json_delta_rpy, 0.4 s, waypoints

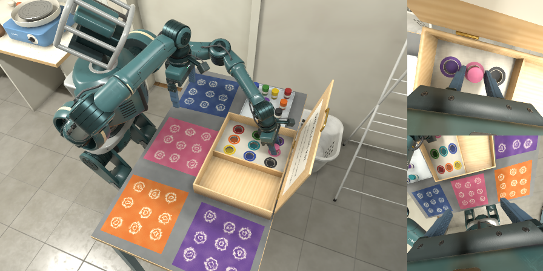R 352 -23 405, 0 0 -100, 0 -100 0, 110. L 657 120 54, 34 0 -94, 0 -100 0, 42. Base. Camera 710 -641 1091, -27 55 -79, 92 38 -5

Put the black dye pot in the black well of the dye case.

{"right": {"position": {"x": -0.1, "y": 0.0, "z": 0.0}}, "left": {"position": {"x": -0.8, "y": 4.7, "z": 46.5}}, "base": {"forward": -0.1, "left": 0.0, "turn_left": 0.0}}
